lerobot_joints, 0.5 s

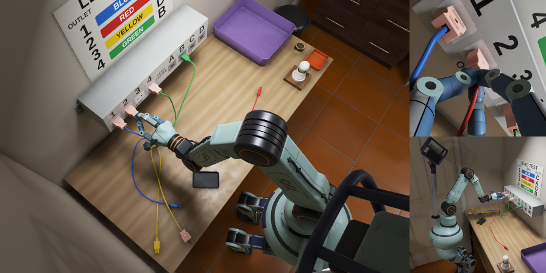R joints 3 25 126 17 -67 55, 594 -101 1042, 95 -32 -7, -24 -83 50, 0, tips 0 -8 147, 4 2 147, -10 4 149. Torso joints 242. Base. Camera 268 280 1978, 9 -38 -92, -94 -33 4
{"j1.pos": 3.2, "j2.pos": 25.0, "j3.pos": 126.3, "j4.pos": 16.8, "j5.pos": -67.1, "j6.pos": 55.0, "grip.pos": 0, "thumb_x.pos": 0.0, "thumb_y.pos": -7.8, "thumb_z.pos": 147.0, "index_x.pos": 3.8, "index_y.pos": 1.8, "index_z.pos": 147.2, "middle_x.pos": -10.0, "middle_y.pos": 3.6, "middle_z.pos": 148.6, "t1.pos": 241.9, "forward.pos": 0.0, "left.pos": 0.0, "turn_left.pos": 0.0}

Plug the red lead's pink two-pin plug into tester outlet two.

{"j1.pos": 4.2, "j2.pos": 27.3, "j3.pos": 121.3, "j4.pos": 15.9, "j5.pos": -64.4, "j6.pos": 54.8, "grip.pos": 4, "thumb_x.pos": 0.0, "thumb_y.pos": 4.5, "thumb_z.pos": 140.4, "index_x.pos": -12.1, "index_y.pos": -6.9, "index_z.pos": 136.7, "middle_x.pos": 11.1, "middle_y.pos": -6.7, "middle_z.pos": 136.5, "t1.pos": 241.9, "forward.pos": 0.1, "left.pos": 0.0, "turn_left.pos": 0.0}
